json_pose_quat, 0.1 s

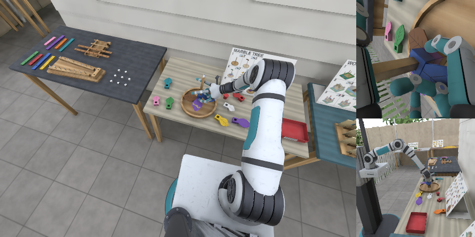R 663 193 833, 6 78 -62, -63 -45 -64, 93, tips 0 -107 139, 35 -12 147, -12 -17 93, -22 30 147, -97 -32 140. Camera 7 202 1649, 47 11 -88, 23 -97 0
{"arm": {"position": [0.663, 0.193, 0.833], "rotation": [0.421, -0.844, 0.311, 0.119], "gripper": 0.093, "thumb": [0.000, -0.107, 0.139], "index": [0.035, -0.012, 0.147], "middle": [-0.012, -0.017, 0.093], "ring": [-0.022, 0.030, 0.147], "little": [-0.097, -0.032, 0.140]}}

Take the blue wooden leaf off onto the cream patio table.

{"arm": {"position": [0.663, 0.193, 0.834], "gripper": 0.089, "thumb": [0.000, -0.106, 0.139], "index": [0.025, -0.009, 0.147], "ring": [-0.016, 0.022, 0.147]}}
